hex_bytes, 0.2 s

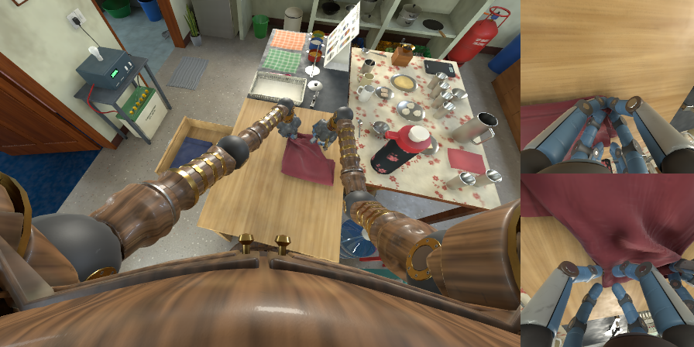R 336 919 670, -11 96 27, -51 -28 81, 32, tips 0 -26 179, 26 0 179, 0 26 179, -26 0 179. L 178 924 708, 22 96 19, -52 -5 85, 7, tips 0 11 179, 9 1 181, -1 -16 179, -13 -1 180. Base. Camera 1076, 0 90 43, 100 0 0

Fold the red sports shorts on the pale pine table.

8148417CC8EE832802BA380078A8018788047FF80187D80278A800806800800800800800800FFF800800800800800800800800800800800800800800800
